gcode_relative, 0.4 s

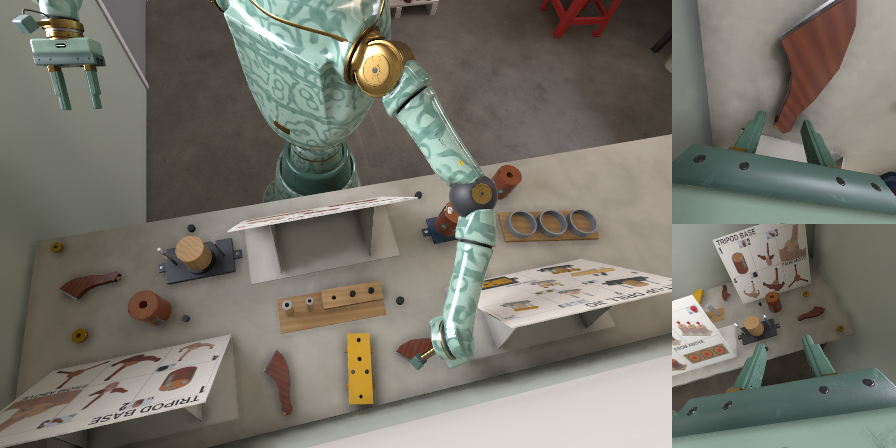R 489 -238 364, 56 50 -66, 68 -73 2, 50. L 344 683 22, -22 14 -96, -57 -82 1, 50. Base. Camera 625 500 966, -36 -22 -91, -60 80 4

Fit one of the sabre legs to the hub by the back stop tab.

T2 G91 G1 X0.0 Y0.3 Z-5.0
